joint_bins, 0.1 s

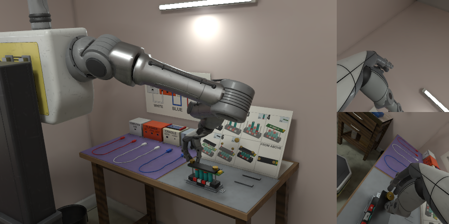R joints 27 68 -56 115 83 -44 -41, 482 -281 106, 1 -3 -100, 17 99 -3, 27, tips 15 29 135, 26 72 136, 6 73 135, -11 44 71. L joints -4 47 2 141 -28 -38 146, 515 350 608, 81 -56 17, -47 -80 -36, 104, tips 9 10 133, 25 -112 135, 7 -113 135, -11 -113 131. Torso joints 889. Base. Camera -580 -920 662, 79 56 -27, 56 -82 -6

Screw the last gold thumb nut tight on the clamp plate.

139 120 125 115 145 100 85 68 128 128 128 128 128 128 128 128 128 128 128 128 128 128 128 128 128 128 128 255 128 128 128 128 128 128 128 128 128 128 128 128 128 128 128 128
